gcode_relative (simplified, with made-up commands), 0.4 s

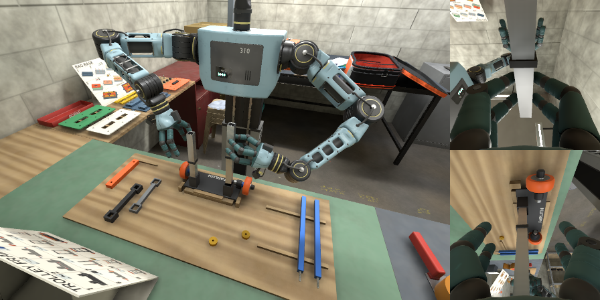R 364 -120 211, 1 42 -91, -100 4 0, 97, tips 19 -56 131, 19 57 131, -19 56 131, -19 -56 131. L 372 73 264, -1 -97 24, 100 0 3, 15, tips 19 15 130, 19 -17 130, -19 -15 131, -19 16 130. Base. Camera 927 222 652, -78 -24 -58, -31 95 3

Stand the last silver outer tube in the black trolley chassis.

T2 G91 G1 X1.4 Y-0.9 Z-7.4 A0.1 B-0.4 C-0.5 S0.9
